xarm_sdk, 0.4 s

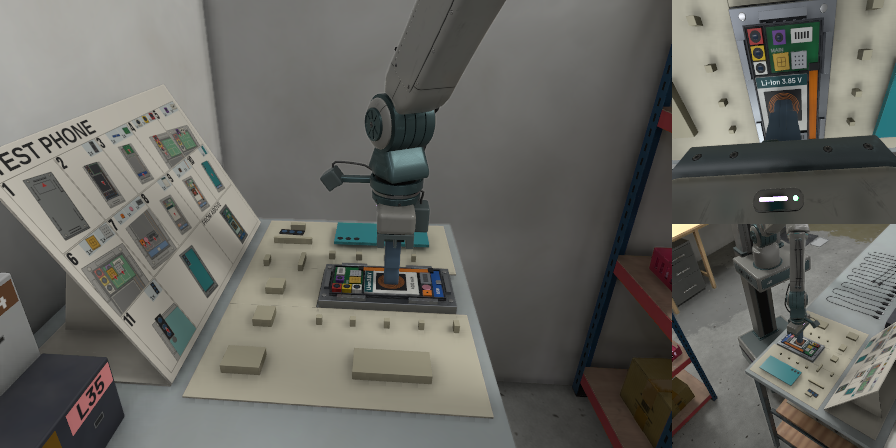R 552 -156 31, 0 0 -100, 33 -95 0, 0. Camera 391 393 390, 37 -82 -44, -91 -41 -1
arm.set_servo_cartesian([552.0, -155.7, 31.1, -180.0, -0.3, 19.0])
arm.set_gripper_position(0)

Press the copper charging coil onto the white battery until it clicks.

arm.set_servo_cartesian([552.6, -156.5, 32.4, -179.7, -0.1, 19.0])
